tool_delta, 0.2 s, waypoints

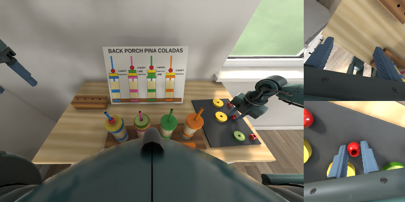R 421 448 272, 0 100 -1, 56 -1 -83, 23. L -412 203 233, 0 100 -1, 91 0 42, 71. Base. Head 0 50. Camera 472, 0 77 64, 100 0 0

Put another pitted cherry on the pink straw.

R498499485500500499494 B500500500
